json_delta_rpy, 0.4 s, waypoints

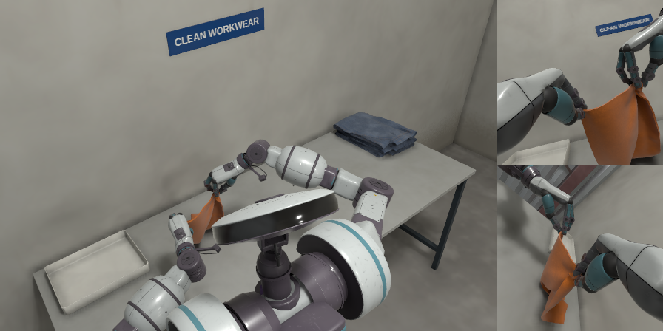R 730 -244 1121, 38 13 -92, 27 93 24, 1, tips 19 45 153, 31 61 154, 6 72 155. L 688 -58 1089, 75 -35 -57, -63 -11 -77, 0, tips 20 -50 153, 31 -63 155, 7 -61 154. Base. Camera -426 368 2176, 68 -45 -58, -58 -81 -4

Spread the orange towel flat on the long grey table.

{"right": {"position": {"x": -62.1, "y": -0.9, "z": -51.8}, "rotation": {"roll": 1.9, "pitch": 0.2, "yaw": -1.2}, "grip": 0.00, "thumb": {"thumb_x": 5.3, "thumb_y": 30.8, "thumb_z": -12.1}, "index": {"index_x": -3.2, "index_y": -19.4, "index_z": -9.5}, "middle": {"middle_x": 0.7, "middle_y": -12.6, "middle_z": -5.8}}, "left": {"position": {"x": -42.4, "y": -1.0, "z": -40.6}, "rotation": {"roll": -1.0, "pitch": -1.4, "yaw": 0.3}, "thumb": {"thumb_x": 5.3, "thumb_y": -28.3, "thumb_z": -12.0}, "index": {"index_x": -3.1, "index_y": 22.1, "index_z": -9.8}, "middle": {"middle_x": 0.0, "middle_y": 7.7, "middle_z": -4.1}}, "base": {"forward": -0.1, "left": 0.0, "turn_left": 0.0}}
